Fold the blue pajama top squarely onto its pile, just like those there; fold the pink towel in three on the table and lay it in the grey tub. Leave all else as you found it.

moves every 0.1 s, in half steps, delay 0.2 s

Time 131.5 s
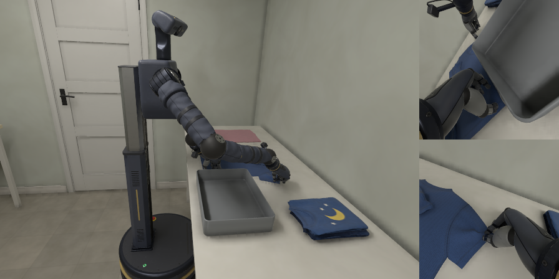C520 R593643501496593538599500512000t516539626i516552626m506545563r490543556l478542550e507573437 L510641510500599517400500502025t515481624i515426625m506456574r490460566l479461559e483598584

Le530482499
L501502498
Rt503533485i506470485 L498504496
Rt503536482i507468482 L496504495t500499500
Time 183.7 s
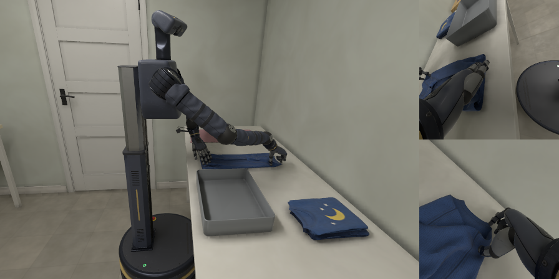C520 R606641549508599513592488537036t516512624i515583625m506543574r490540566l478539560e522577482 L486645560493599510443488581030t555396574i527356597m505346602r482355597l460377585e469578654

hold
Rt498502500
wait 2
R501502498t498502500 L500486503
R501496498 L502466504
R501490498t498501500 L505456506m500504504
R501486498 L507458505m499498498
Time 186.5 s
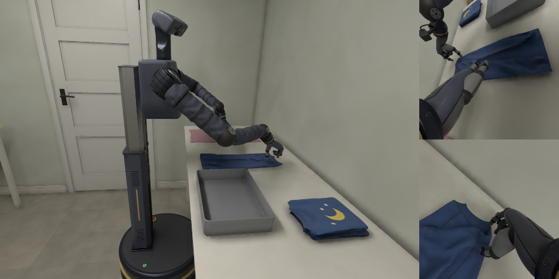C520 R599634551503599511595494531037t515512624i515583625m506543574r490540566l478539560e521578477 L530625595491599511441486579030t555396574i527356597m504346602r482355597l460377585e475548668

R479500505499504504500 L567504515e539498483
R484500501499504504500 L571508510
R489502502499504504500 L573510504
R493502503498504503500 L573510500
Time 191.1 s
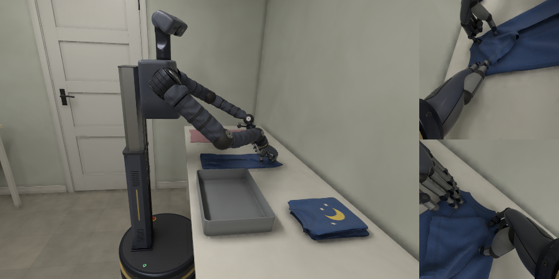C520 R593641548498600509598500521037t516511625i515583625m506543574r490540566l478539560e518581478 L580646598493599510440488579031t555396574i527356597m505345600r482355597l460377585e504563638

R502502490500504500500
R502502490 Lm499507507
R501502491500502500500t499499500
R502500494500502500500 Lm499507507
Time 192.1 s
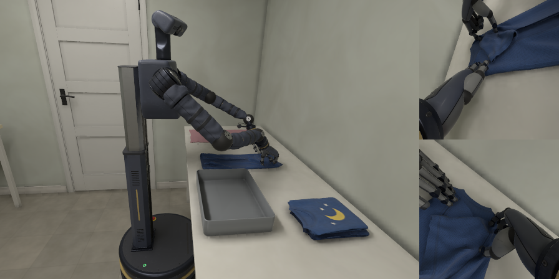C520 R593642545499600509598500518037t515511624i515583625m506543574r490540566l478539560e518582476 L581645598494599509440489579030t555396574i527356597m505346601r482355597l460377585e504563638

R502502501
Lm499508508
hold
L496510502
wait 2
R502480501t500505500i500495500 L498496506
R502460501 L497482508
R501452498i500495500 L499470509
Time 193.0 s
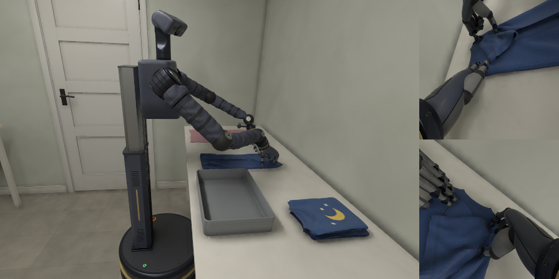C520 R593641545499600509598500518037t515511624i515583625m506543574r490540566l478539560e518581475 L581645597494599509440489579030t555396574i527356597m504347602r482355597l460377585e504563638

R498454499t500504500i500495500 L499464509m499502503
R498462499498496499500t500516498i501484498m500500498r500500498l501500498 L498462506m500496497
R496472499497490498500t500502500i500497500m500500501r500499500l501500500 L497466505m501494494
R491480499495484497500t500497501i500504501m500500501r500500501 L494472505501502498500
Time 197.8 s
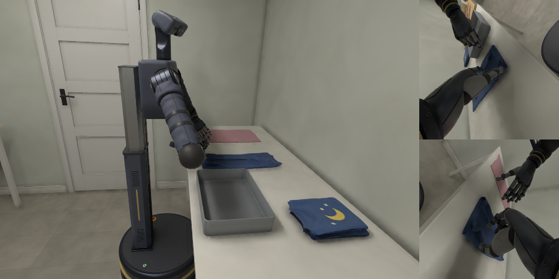C520 R499625531555584502496500600028t515517625i515576626m506543574r490540566l479539560e488579428 L496623592549587511479500598030t571454612i518380617m504438612r487430614l467419603e442541676

Lt481519497m500502493l505502485
Lt492509498m500500495r500500494l502500494
L500500497t494493500i500508502l501500497
L500500493t496485501i500511502
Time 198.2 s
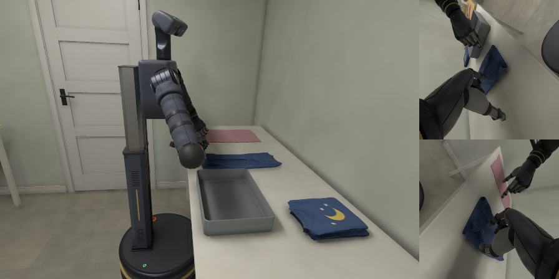C520 R499625531555584502496500600028t515517625i515576626m506543574r490540566l479539560e488579428 L496623592549587511479500598069t520509624i515394624m506457577r490460571l479461563e442541676

L498502489501500498500t498486501i500514501l500500499
L498502486t499493500i500512500r500500499
L499502484i500511499
L500500483t500498498i500511500
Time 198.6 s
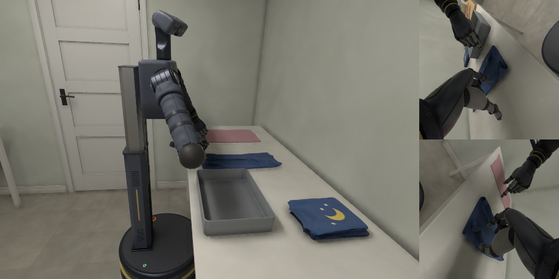C520 R499625531555584502496500600028t515517625i515576626m506543574r490540566l479539560e488579428 L496623591549586511479500598049t516496627i515408626m506456574r490460567l479461560e443544675

L499500484t500492499i500506500
L497502483500500497500t500489500i500506500e515514496
L498502482t500499500i500501500e515516496
L499500480t500494500i500510499m500500499r500500499l500500499
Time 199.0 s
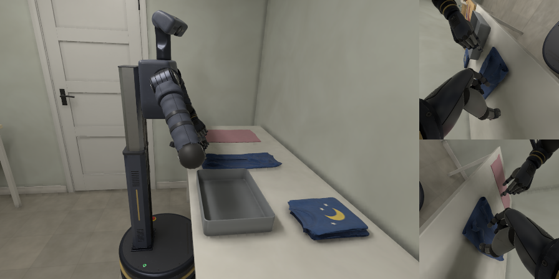C520 R499625531555584502496500600028t515517625i515576626m506543574r490540566l479539560e488579428 L495623587549586511479500598038t515491624i515420625m506456574r490460566l479461560e445547674

L499502480t500499500i500502500m501500500r500499500l501500500
L499502480501500498500t500496500
L498502479t500497500i500502500
L497502481t501487498i501513498m500500498r500500498l500500498
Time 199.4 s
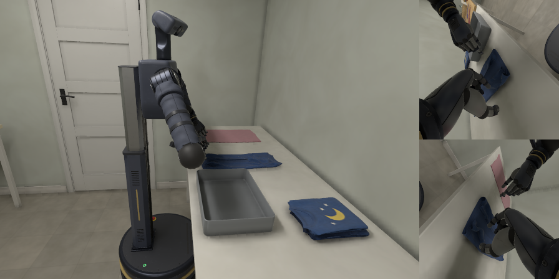C520 R499625531555584502496500600028t515517625i515576626m506543574r490540566l479539560e488579428 L495624583551586511479500598030t515486624i515426625m506457574r490460566l479461559e448552673

L498502482t500497500i500502500m499500500r500501500l499500500
L499502480501500498500t500501500i500494501l500500501
L499502480r500500501
L498502482500500497500
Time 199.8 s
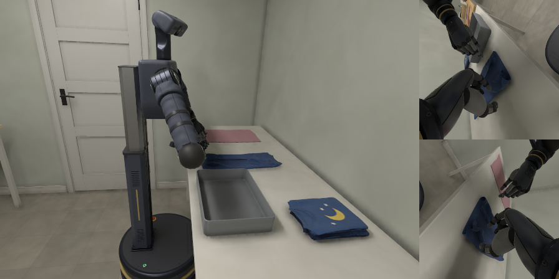C520 R499625531555584502496500600028t515517625i515576626m506543574r490540566l479539560e488579428 L495624579551585511479500598021t515479624i516431625m506457573r490460566l478461559e450557671

L497502483
L498500482
L500500483
L499502484
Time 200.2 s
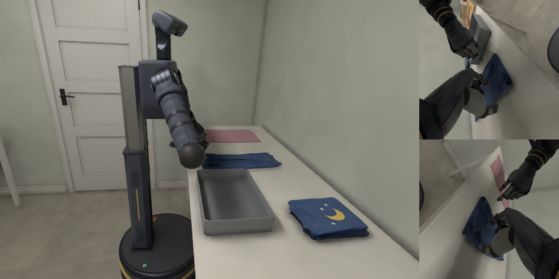C520 R499625531555584502496500600028t515517625i515576626m506543574r490540566l479539560e488579428 L494625575553584511479500598028t515482624i515424626m506457574r490460566l479461560e451562669

L498502486501500498500
L498502486
R500500500
L500500497
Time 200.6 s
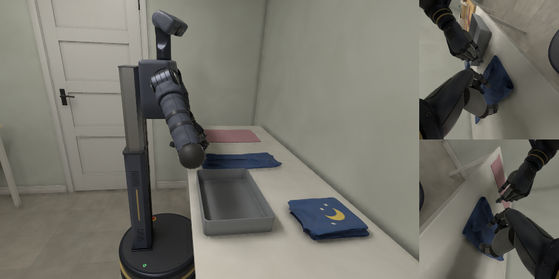C520 R499625531554584502496500600028t515517625i515576626m506543574r490540566l479539560e488579428 L494625572553584512479500598028t515482624i515424626m506457574r490460566l479461560e453566667

hold
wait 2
R500506500t500505500i500496500e504498501 L501506496t500496500i500505500
R500514500t500508499i500493499m500500499l500500499e502500501 L500514493t500492499i500508499m500500499r500500499l500500499
R500520500t500504500i500497500m500501500l501500500e497502500 L500520493t500497500i500503500m501500500r500500499l500500499
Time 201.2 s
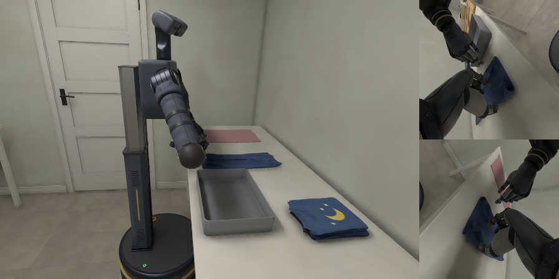C520 R499626531555584502496500600028t515517625i515576626m506543574r490540566l479539560e489579428 L494625571553584512479500598027t515482624i515424626m506457574r490460566l479461560e453566666

R497522500m500501500l501500500e494504501 L500522493t500492499i500508498
R497524500m500500501l500500501e494504501 L500524493t500501501i500499500m500500501r500500501l500500501
R497526500e494506501 L500526493r500500501
R500526500 L499528494
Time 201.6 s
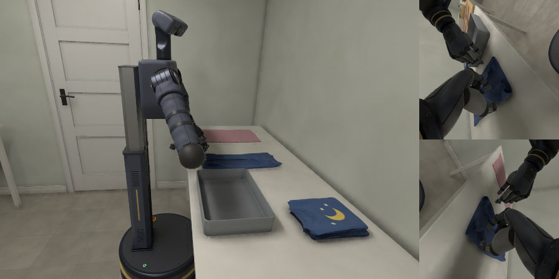C520 R499630532555584502496500600021t515522625i516572626m506544574r490540566l479539559e488579428 L494629569553584512479500598016t515475624i515432625m507457574r490460566l478461559e453569664

R500526500 L499528494t500502500
R500526500 L501526496
R500526500 L500526497
R500524500 L501524498
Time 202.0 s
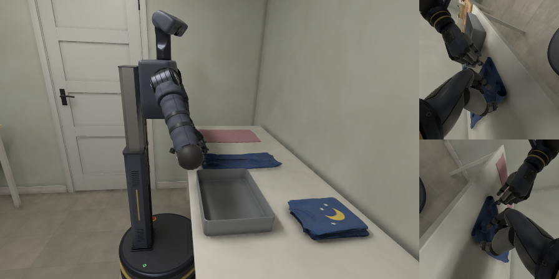C520 R499636532554584502496500600021t515522625i516572626m506544575r490540566l479539560e487581429 L494635568553584512479500598021t515478625i516428625m506457574r490460566l478461560e453573662

R500522500 L501522498
R500520500 L500522500
R500516500 L500518500
R500510500 L500510500
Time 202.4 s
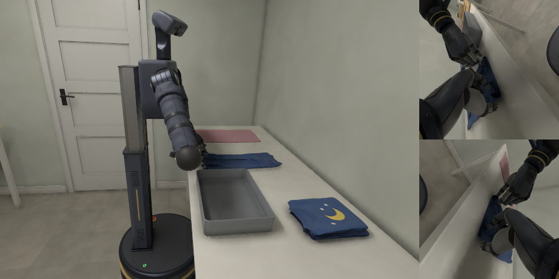C520 R499641532555584502496500600021t515522625i516572626m506544575r490540566l479539560e485582429 L494640567553584512479500598021t515478624i516428625m506457574r490460566l478461560e452575661

hold
Ri500500499 Li499500500
hold
Rt500505500i500495500 Lt500495500i500503500
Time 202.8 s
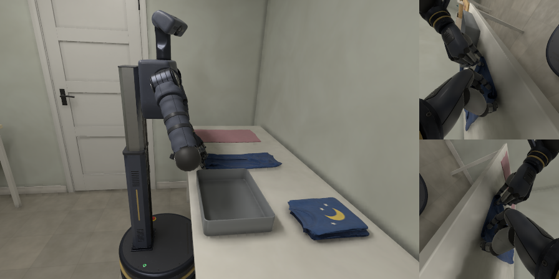C520 R499642532555584502496500600021t515522625i515572625m506544575r490540566l479539560e485582429 L494642567553584512479500598021t515478624i515428625m506457574r490460566l478461560e452575660

Rt500506499i500496500 Li500504500
Rt500506499i500496500 Lt500495500i500504500
R500502500t500505500i500495500 Lt500496500i500504500
Lt500496500i500505500
Ri500495500 Lt500496500i500505500
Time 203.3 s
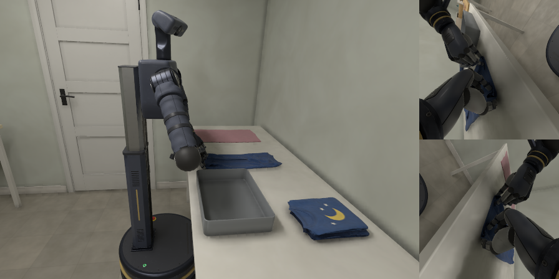C520 R499642532555584502496500600013t515528624i515569625m506544575r490540566l479539560e485582429 L494642567553584512479500598014t515473624i515432625m506457574r490460566l478461560e452575660

Rt500504500i501493500 Lt500496500i500505500
Rt500505500 Lt500496500i501505500
Ri501492500 Lt500496500i501506500
Rt499505500i501492499 Lt500496500i501506500
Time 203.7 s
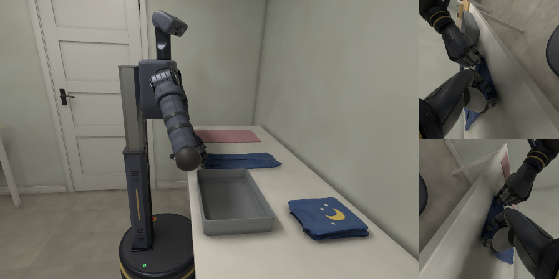C520 R499642532555584502496499600007t515533625i515565626m506544575r490540566l479539560e485582429 L494642568553584512479500598006t515468624i515437626m506457574r490460566l478461560e452575660

Rt499505500i501491499 Lt499496500i500506500
Rt500505500i501491499 L500502500t500496500i501507500
Rt500506499i501492499 Lt500495500i501507499
Rt501506500i501496499 Lt500495500i501508499
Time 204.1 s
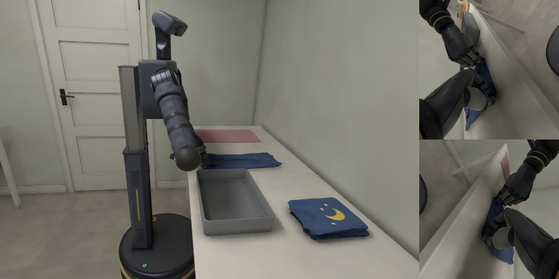C520 R499642532555584503496499600000t514537625i515560627m506544575r490540566l479539560e485582429 L494642567553584512479500598000t515463625i516442627m506457574r490460566l478461560e452575660

Rt501507500 Lt500494500i501508498
Lt500493499i501506498
Rt501506499i501496499 Lt501492499i501503499
Rt502513495i503483495m500500498r500500499l500500498 Lt501491497i502510497r500500499l501500499
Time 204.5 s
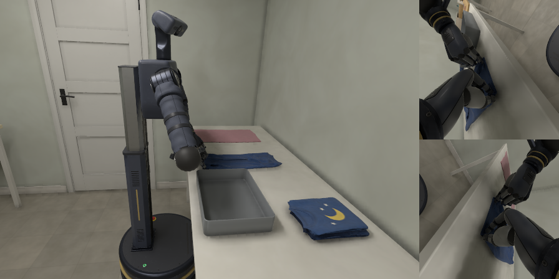C520 R499642532555584502496499600000t514542626i516559627m506544575r490540566l479539560e485582429 L494642567553584512479500598000t514461626i516444627m506457574r490460566l478461560e452575660

Rt503526489i505471488m500500497r500500497l501500497 Lt502480492i504523492m500500497r500500497l501500497
Rt504534483i507463482m500500497 Lt504470485i506533484
Rm500500497r500500497l501501497 Lt504467483i507535482m500500497r500500497l501500497
Rm500500497r500500497 Lt504466483i507534482m500500497r500500497l501500497
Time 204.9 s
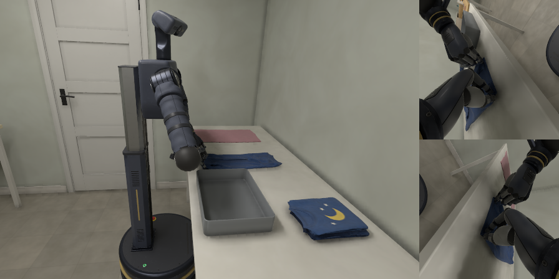C520 R499642532555584503496499600000t514543625i516557627m506544572r490540564l479539558e485582429 L494642567553584512479500598000t515461625i516446626m506457572r490460564l479461558e452575660

Rm500500497r500500497l500500498 L503502500m500500497r500500497
R502504501m500500497r500500497l500500498 Lm500500497r500500497l500500498
Rm500500497r500500497l500500498 Lm500500497r500500497l500500498
R503504500m500500497l500501498 L503502500m500500497l500500498
R503504500m500500497r500501498l500501498 Lm500500497r500499498l500499498
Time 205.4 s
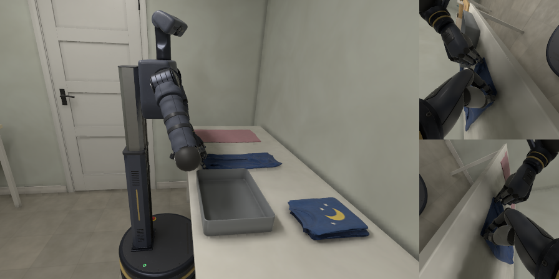C520 R499642532555584503496499600000t514543625i516557627m506544568r490540560l479540554e485582430 L494642567553584512479500598000t515460625i516446626m506456568r490460560l479461554e452575660

Rm500500497l500501498 Lm500500497r500499498
Rm500501498r499501498 Ll500499499
Rm500501498r499501499l500501499 Lm500499498r500499499l500499499
hold
Rr500502499 Lm500499499r499499499l500499499
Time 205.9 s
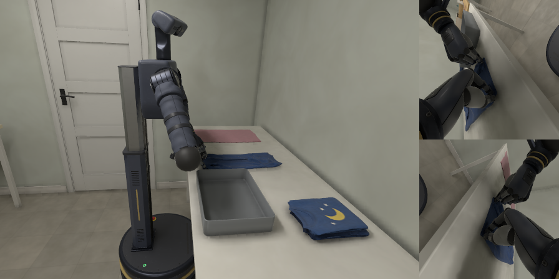C520 R499642532555584503496499600000t514543625i516557627m506545563r490541557l478542551e485582430 L494642567553584512479500598000t515460625i516446626m506456563r490459557l478459551e452575660

Lr499499499
Lr499499499
Lr500498499
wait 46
Le490504498
Le469510495
Le452514491
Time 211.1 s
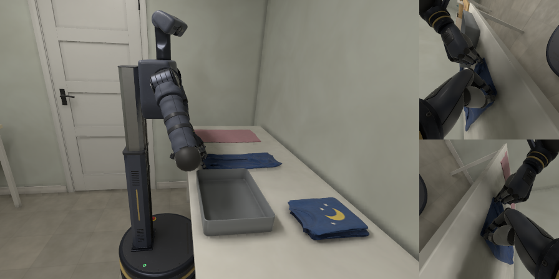C520 R499642532555584503496499600000t514543625i516557627m506545563r490543556l478542551e485582430 L494642567553584512479500598000t515460625i516446626m506455563r490457556l478458551e452576660

Le446516489
Le446516487
Le447516485
Le447514482
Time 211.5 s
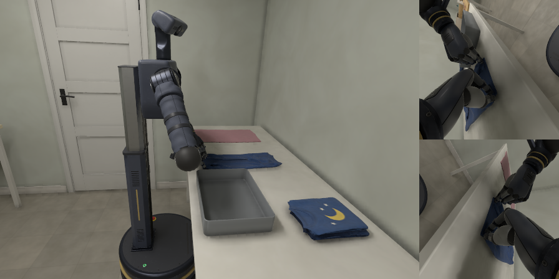C520 R499642532555584503496499600000t514543625i516557627m506545563r490543556l478542551e485583430 L494642567553584512479500598000t514460625i516446626m506455563r490457556l478458551e441579658

Le447514478
Le448514476
Le448514473
Le447514471
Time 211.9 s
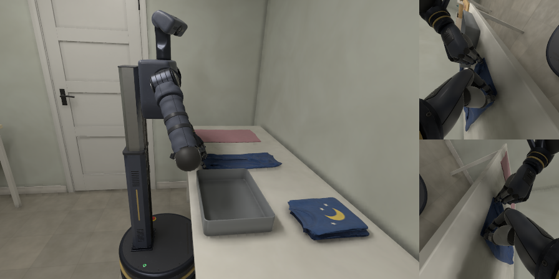C520 R499642532555584503496499600000t514543625i516557627m506545563r490543556l478542551e485582430 L494642567553584512479500598000t515460625i516446626m506455563r490457556l478458551e430581654

Le449514469
Le451512468
R498500499502500501500 L497496500498500499500
R491494499503500500500 L492492501
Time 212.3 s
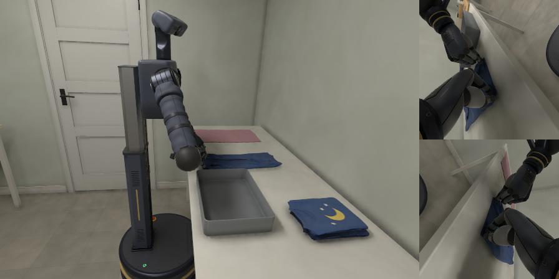C520 R499642532555584503496499600000t514543625i516557627m506545563r490543556l478542551e485583430 L494642567553584512479500598000t515460625i516446626m506455563r490457556l478458551e420584648

R487490498504500501500 L489490502496500499500
R484490499506500502500 L484488501493500500500
R482490497508500503500 L480490501493500500500
R482492497508500503500 L480492501492500501500
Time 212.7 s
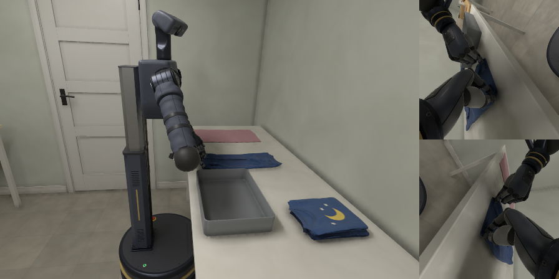C520 R497641532554584505496497600000t514543625i516557627m506545563r490543556l478542551e483582428 L493641567553584509479503598000t514460625i516446626m506455563r490457556l478458551e417582649

R480492498508500503500 L481492499492502501500
R480494498508500503500 L481494499492502501500
R478496497508498506500 L478494500491500503500
R477496494508498506500 L477494498491500503500
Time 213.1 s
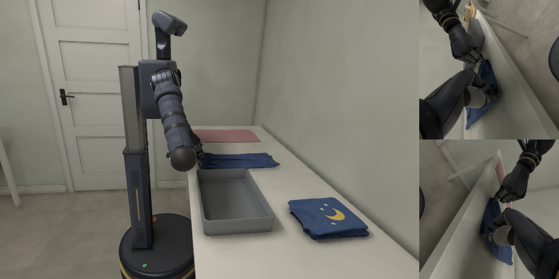C520 R492639532552585509496491600000t514543625i516556627m506545563r490543556l478542551e480581426 L488639567553585504480508598000t514460625i516446626m506455563r490457556l478458551e415578652

R477496494509500504500 L477496498492500501500
R479496495509500504500e488492489 L477498498492500501500
R478498497507500505500 L478498497492500501500
R480498498507500505500 L480498498492500501500
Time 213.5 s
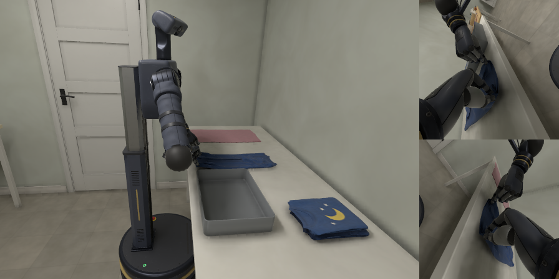C520 R488638531549586515496484599000t514543625i516556627m506545563r490543556l478542551e477579423 L483638567551586498479514597000t514460625i516446626m506455563r490457556l478458551e412574653

R482498497508500503500 L482500497492502501500
R486498495505498503500 L485500497493502503500
R497496498504498505500 L496494499495500504500
R507490500504498508500 L509488501495502507500
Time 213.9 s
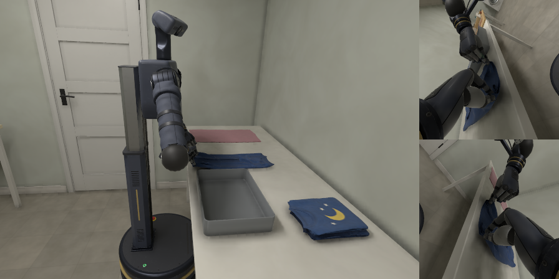C520 R483638530547586520497479598000t514543625i516556627m506545563r490543556l478542551e474578421 L479638566550586493480520596000t514460625i516446626m506455563r490457556l478458551e410571655

R516484501505498511500 L515486503493502510500
R519482501504498512500 L517484504493504510500
R519482501504496512500 L518482503493504510500
R519482501505496511500 L519480504493502510500
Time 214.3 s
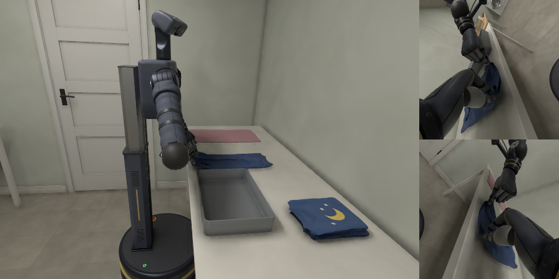C520 R485635531541588523496476597000t514543625i516556627m506545563r490543556l478542551e478575419 L480635566545588488480523595000t514460625i516446626m506455563r490457556l478458551e417570659

R519480501505496511500 L519480504492502511500
R520478502505498513500 L521478505492504511500
R525476503505498513500 L524476504492504511500
R526476501504496515500 L525476506491504513500
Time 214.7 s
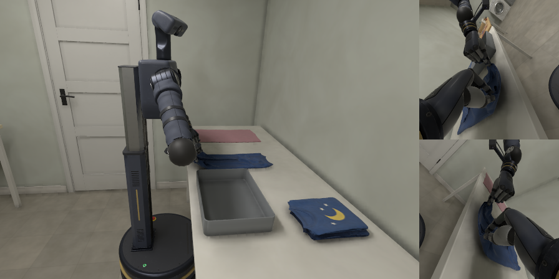C520 R489631531533591527496473596000t514543625i516556627m506545563r490543556l478542551e484570418 L484631567538591483480526594000t514460625i516446626m506455563r490457556l478458551e428567664

R526474501502496514500 L525476506492504511500
R528474502504496512500 L528474505495504511500
R527472504502496511500 L528470502495504511500
R529470503498496510500 L529468503498502510500
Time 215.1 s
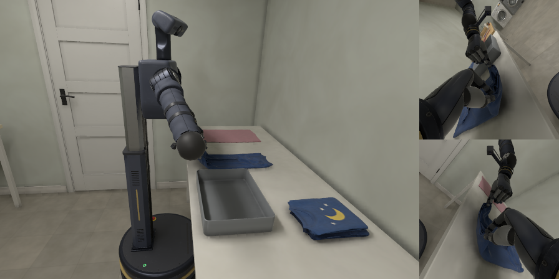C520 R494626531523593530497470595000t514543625i516556627m506545563r490543556l478542551e492563418 L489626567530593477480530593000t514460625i516446626m506455563r490457556l478458551e439562669

R531466505496498509500 L531468505500502510500
R534464504497498508500 L534466504501502508500
R535464505497498508500 L537464504501502508500
R537462506496496509500 L537462504500504510500
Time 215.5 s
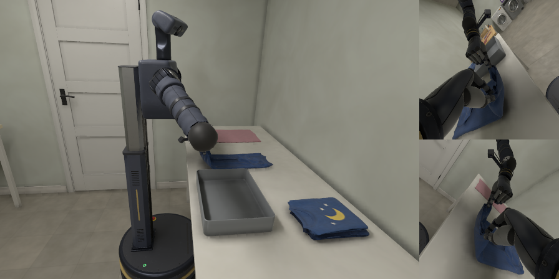C520 R500619532515594530497470595000t514543625i516556627m506545563r490543556l478542551e501555419 L496619568522594475480529593000t514460625i516446626m506455563r490457556l478458551e447559670

R537464506498496510500 L538462505500504510500
R540466506498496510500 L540464506500502510500
R540468506496498509500 L543468505500502510500
R543468505496498509500e549416534 L543470505500502510500
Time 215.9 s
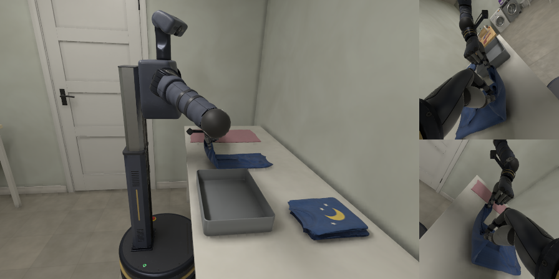C520 R507611533508596528496472596000t514543625i516556627m506545563r490543556l478542551e511542423 L503611569515596476480527594000t514460625i516446626m506455563r490457556l478458551e454557670

R544470507495498511500e553404547 L543472505503502509500
R544474507493498507500e547402552 L543474505504502508500
R528484505e528434537 L528484502e521510490
Re510476514 L509494501
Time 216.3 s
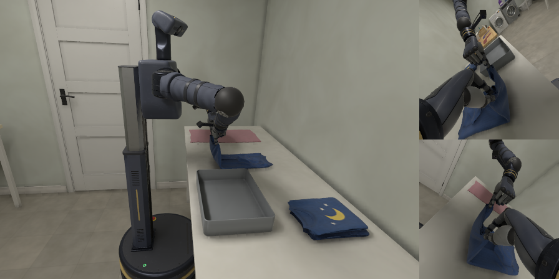C520 R516605534501597525497475597000t514543625i516556627m506545563r490543556l478542551e521523431 L512605570507597477479524595000t514460625i516446626m506455563r490457556l478458551e462558669

hold
R497498498
hold
hold
